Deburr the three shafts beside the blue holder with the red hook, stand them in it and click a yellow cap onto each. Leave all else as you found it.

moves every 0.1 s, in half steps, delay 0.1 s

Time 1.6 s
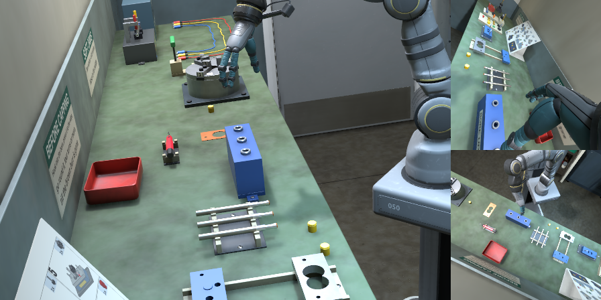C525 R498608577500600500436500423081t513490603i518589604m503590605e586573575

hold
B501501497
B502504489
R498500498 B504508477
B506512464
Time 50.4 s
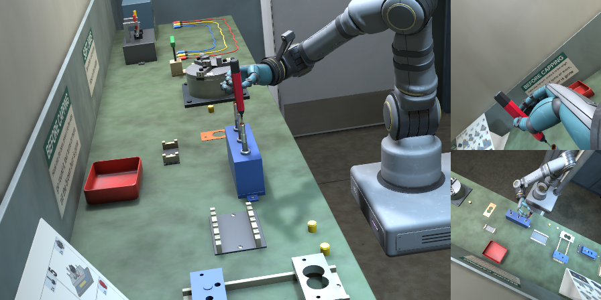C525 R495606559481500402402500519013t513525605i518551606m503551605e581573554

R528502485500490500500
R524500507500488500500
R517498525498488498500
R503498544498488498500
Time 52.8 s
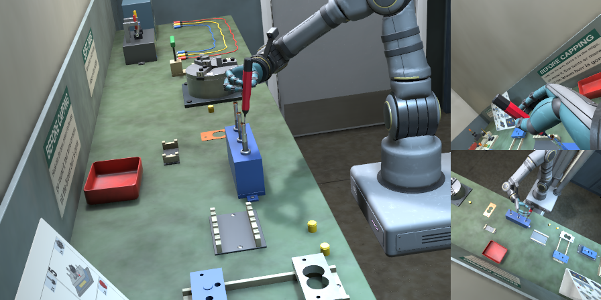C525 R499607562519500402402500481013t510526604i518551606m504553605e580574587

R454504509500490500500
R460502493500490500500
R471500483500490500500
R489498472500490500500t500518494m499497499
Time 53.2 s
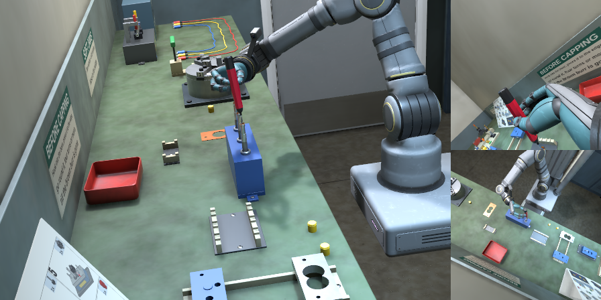C525 R492607565526500403403500474013t514526605i518551606m504551605e575580600

R507496458500490500500
R525498453502490500500
R537500457502490500500
R543500475500490500500
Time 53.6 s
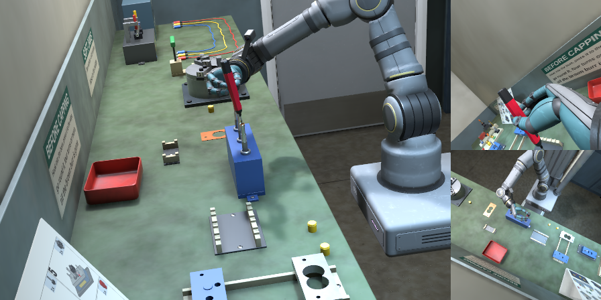C525 R492607560531500405405500469013t515526604i518552606m503551605e573580599

R542500491500488500500
R536502505498488500500
R526502513500488500500
R503498524498488500500m501494498
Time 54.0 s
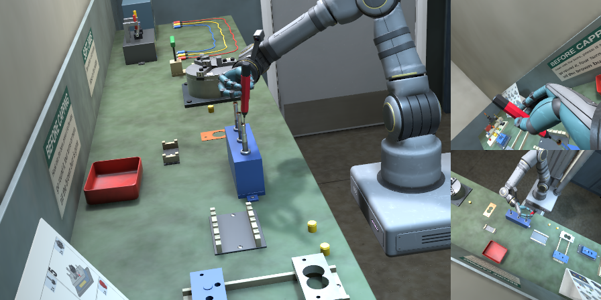C525 R499607557537500407407500463013t512526604i518551606m503553605e576577595

R479494531500488500500
R461496525500488500500
R456498509500490498500
R466500499500492498500
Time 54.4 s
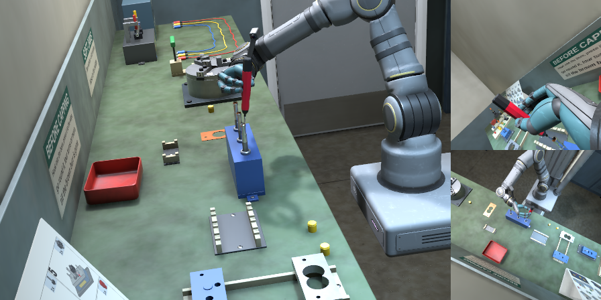C525 R498606561543500410410500457013t511526604i518551606m504553606e572581601

R480500495
hold
hold
hold
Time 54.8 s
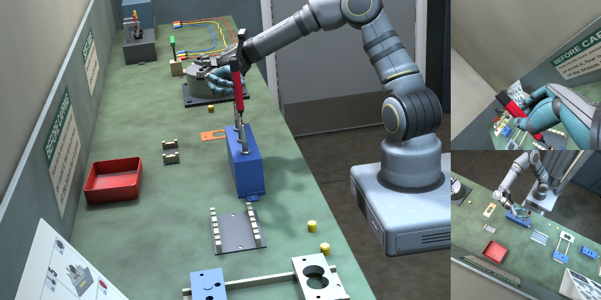C525 R494606561547500412412501453013t513526604i518551606m504552605e568584604

R496500508500506502500
R494500516500510502500
R501500528500512502500
R511500534500512502500
R523502531500512502500
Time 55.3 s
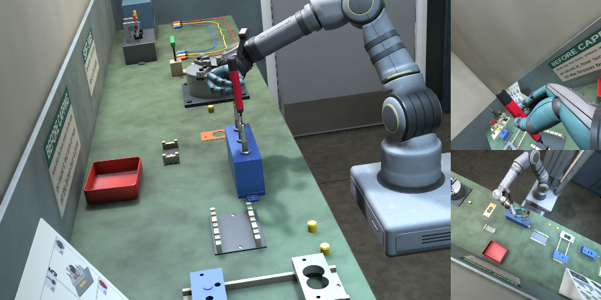C525 R493607563543500410410500457013t513526604i518551606m504552605e569583604

R527502521500512502500
R528500499500510500500
R525498479500510500500
R515498458500510500500
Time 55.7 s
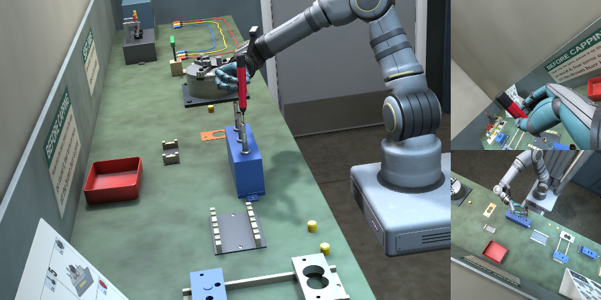C525 R497607567537500407407499463013t511526604i518550606m504553606e574581601

R506498446500510500500t506517495e517476457
R490500448500510498500
R479502457500510498500
R469502471500510498500
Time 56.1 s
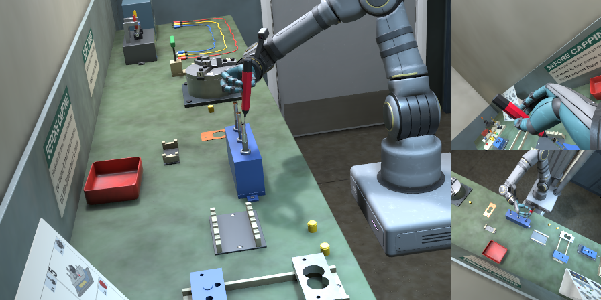C525 R499606559531500405405499469013t512526605i518550606m504552605e577576594

R467502483500510500500
R470500501500512500500
R477498519500512500500t501518494i499487495m500498500
R489498538500512500500
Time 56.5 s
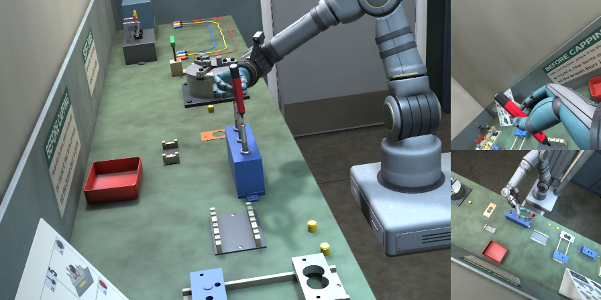C525 R493607556525500403403500475013t515525605i518551606m504550604e576576594

R498498550500512500500
R512500554500512500500
R527500547500512500500t499519494m500498499
R535500531500510500500
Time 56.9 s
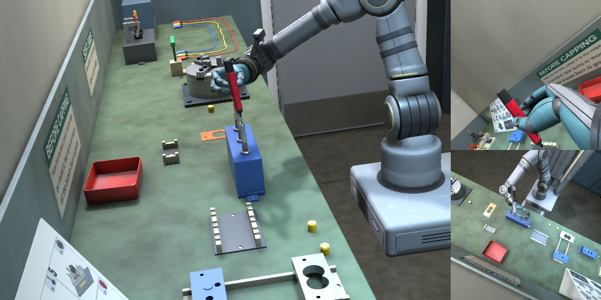C525 R492607562519500402402500481013t515525605i518551606m504551605e577576594

R539500517500510502500
R534500499500510500500t502518494m500495498
R526500487500510500500
R513498466500510500500
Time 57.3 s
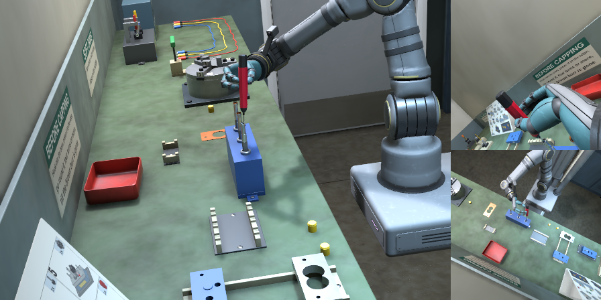C525 R498607566512500401401499488013t511526605i518550606m504553606e581573586

R499498454500510500500
R484500447500510500500t506517494m500493497
R474502451498510500500
R465502469498510500500
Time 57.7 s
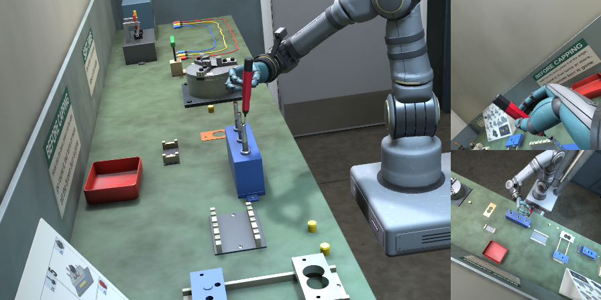C525 R499607560506500400400499494013t511526605i518550606m504553606e580571572

R462502485498512500500
R466500501500512500500m500496499
R474500513500512500500
R487498528500512500500
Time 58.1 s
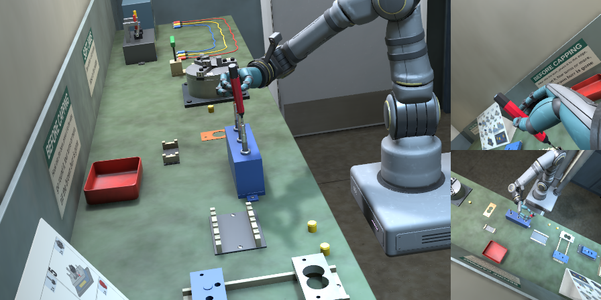C525 R493607556500500400400499500013t514525605i518550606m504550604e580571571

R501498544500512500500t500518494m500499500
R518498553500512500500
R530500551500510500500e495500462
R539502533500510500500e490504436
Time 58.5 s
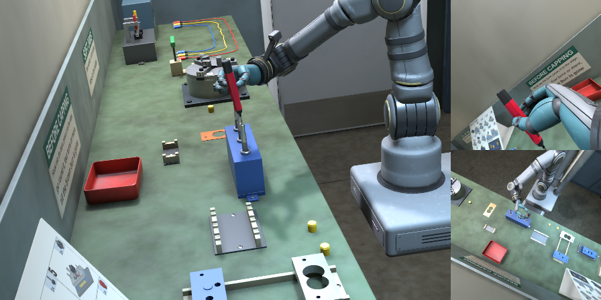C525 R493607562493500400400499507013t515525605i518551606m504550605e580571571

R542502515500510500500t500518494m500497498e489508420
R538502499500510500500
R530500489500510500500
R511498476500510500500
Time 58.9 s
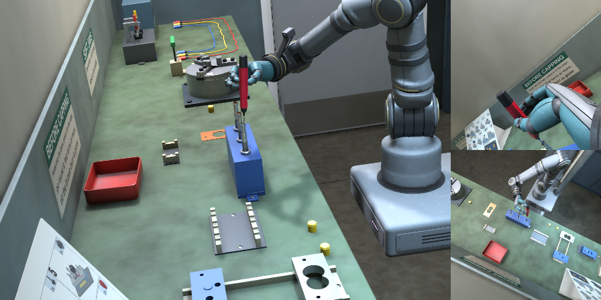C525 R499607566487500401401500513013t511526604i518550606m504553606e578572559

R491496466500510500500t505518494m500494497
R473494475500510500500
R466496491500510500500
R472496503498508500500
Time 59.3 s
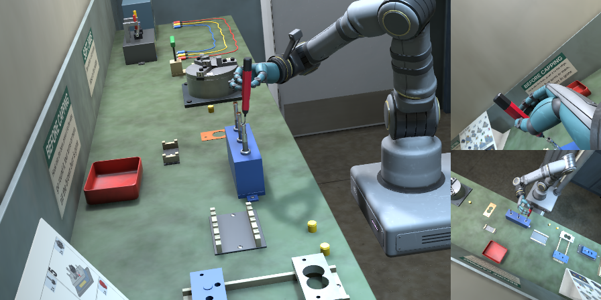C525 R499607561481500402402499519013t511526604i518550606m504552605e579575549

R484500505
hold
Rt503518494m500496499
hold
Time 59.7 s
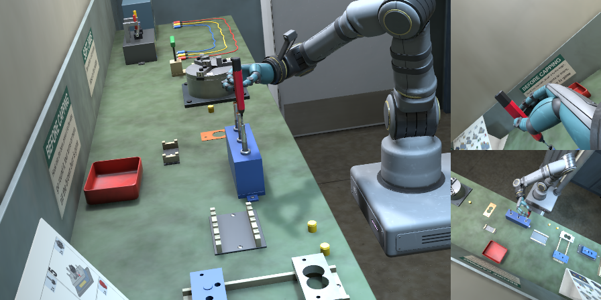C525 R496606562478499403403500522013t513525605i518550606m503551604e579574550

hold
R502484498e499508476
R504470496
R504462508
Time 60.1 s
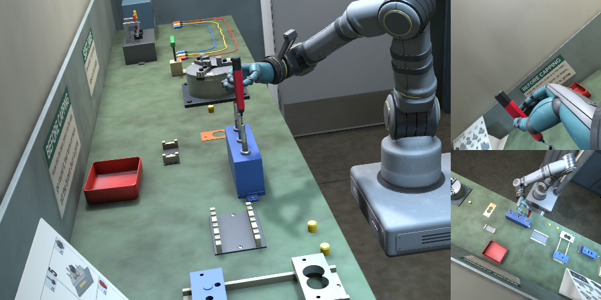C525 R496605562478499403403500522013t513525605i518550606m503551605e579574550

R499468528
R494480560
R489490582500500500500
R489500586
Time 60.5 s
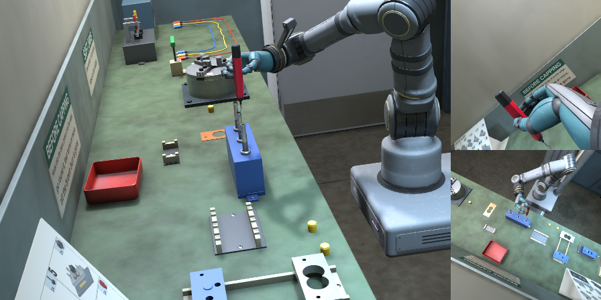C525 R495600569478500403403500522013t513525605i518550606m503551605e578573554

R492504576502500500500
R494504550
hold
hold
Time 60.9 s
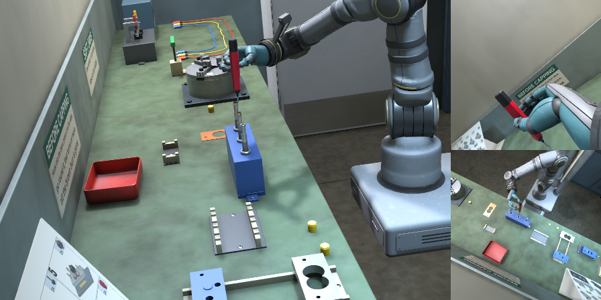C525 R495601578478500402402499522013t513525605i518550606m503551605e579572566

hold
hold
hold
R500510500498500498500
R500516500
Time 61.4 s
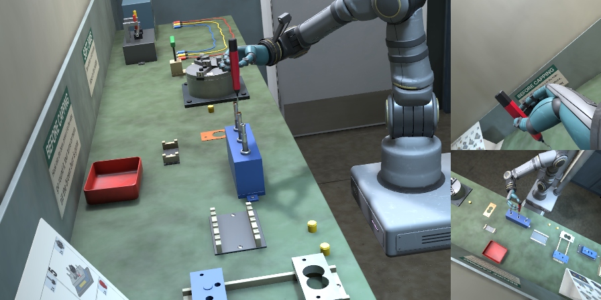C525 R494601579478500403403499522013t513525605i518550606m503551605e579571567

R498516500
R498510500
hold
hold
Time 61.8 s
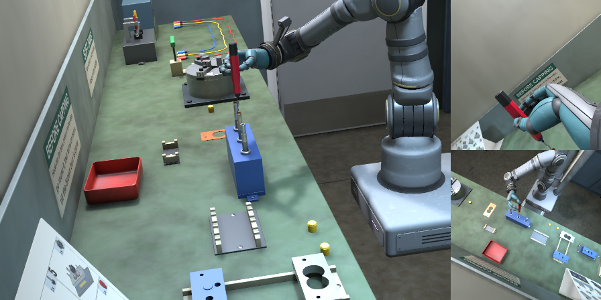C525 R494603578478500402402500522013t513525605i518550606m503551605e580571569

hold
R500504500
R500508500
R498514500
R498516500
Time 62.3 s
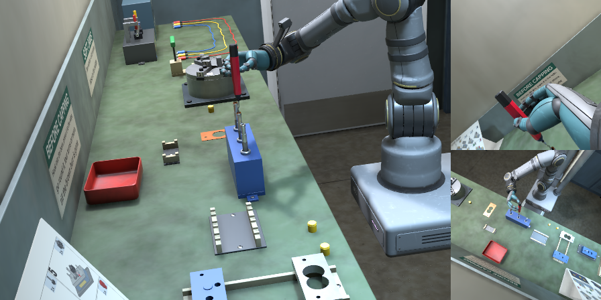C525 R495604578478500403403500522013t513525605i518550606m503551605e580571569

hold
hold
hold
hold
R490502490502496500500t502518494m500497499
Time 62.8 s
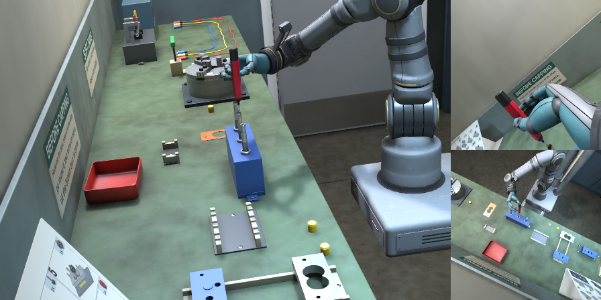C525 R495606578478500402402500522013t513525605i518550606m503551605e580571571

R483506477502492500500
R491506468502490500500
R505506464500490500500
R521504473500490500500
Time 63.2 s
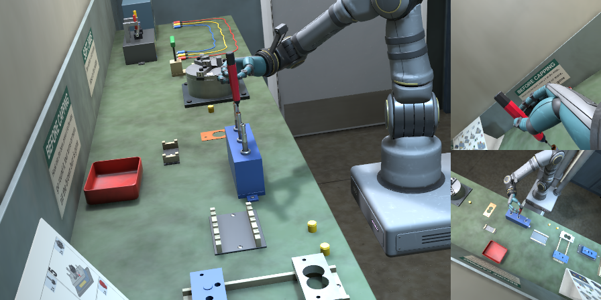C525 R493607575482501402402500518013t513525605i518550606m503551605e580571573

R529504483500488500500
R526500507500488500500
R517500525498488500500
R503496542498488500500e517506585
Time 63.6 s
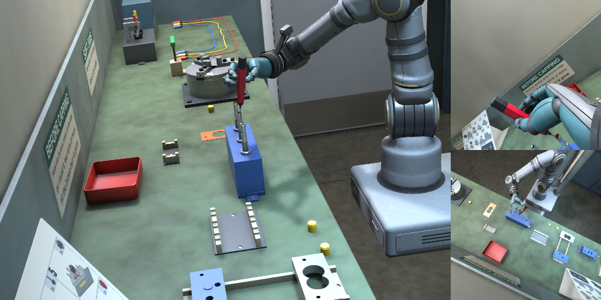C525 R498607573488501401401500512013t510526604i518550606m503553605e580571570

R490496552498488500500t506518494m501494498
R476498551500488500500
R467500543500490500500
R459502527500490500500
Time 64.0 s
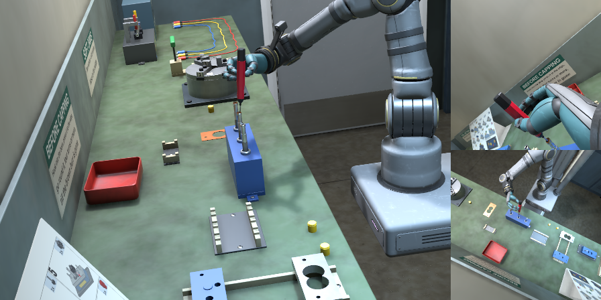C525 R496607580495500400400500505013t511526604i518550606m504553605e583573586

R458502513500490500500
R464502493502490500500t503518494m500497499
R475500479502490500500
R489498464502490500500
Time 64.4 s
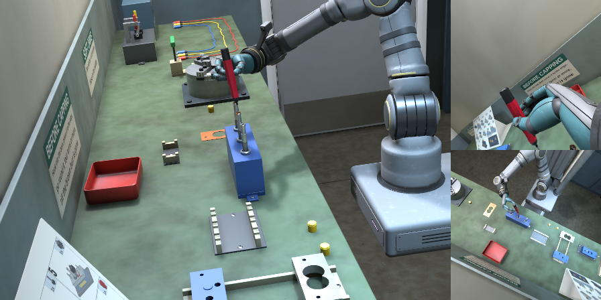C525 R490607582501500400400500499013t515525605i518551606m504550605e581578599

R506498452500490500500
R520498451500490500500t499518494i499486495
R531500457500490500500
R537502473500490500500
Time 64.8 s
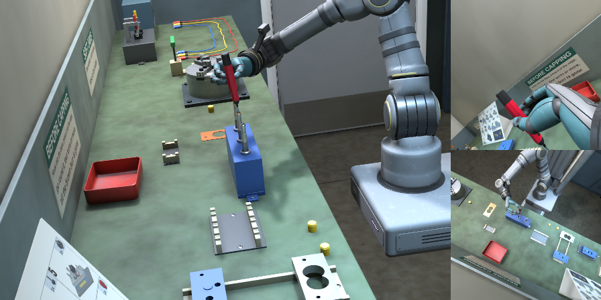C525 R492607575507501400400500493013t514525605i518551606m504551605e580578598

R538502491500490500500
R530500505500488500500
R519498517500488500500
R503498532498488500500
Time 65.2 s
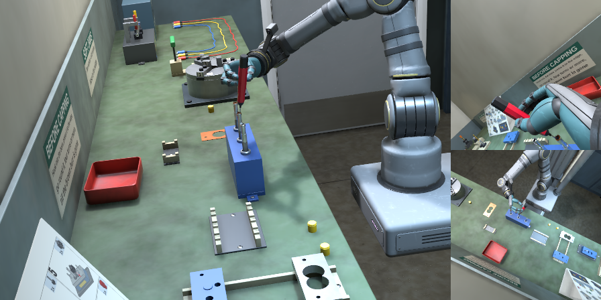C525 R498607573513501401401500487013t510526604i518550606m504553605e582576593

R489496544498488500500t506518495m499495499
R472498549498488500500
R459500543500488500500
R453504527500490498500
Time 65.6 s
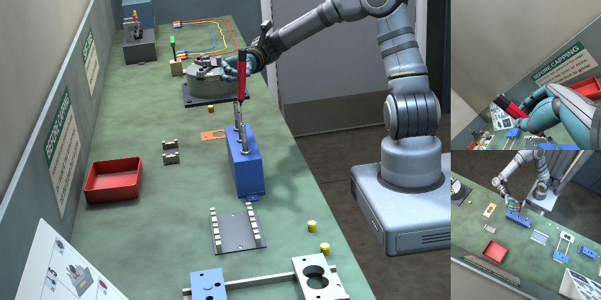C525 R496607580520500402402500480013t511526605i518550606m503553606e580580601

R454504509500490498500
R462504493500490500500
R471500481500490500500
R489498470500490500500
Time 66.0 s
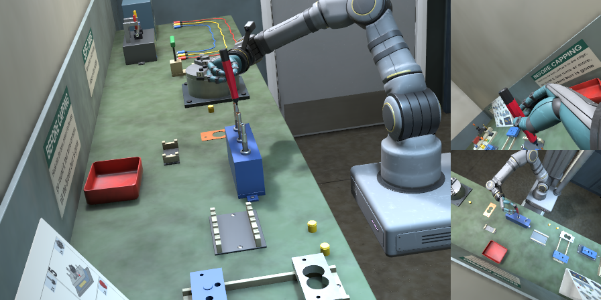C525 R489607581527500404404500473013t514525605i518551606m503551606e573586609

R505496458502490500500
R525498453500490500500t499518493m501499499
R537500457500490502500
R543500473500490500500
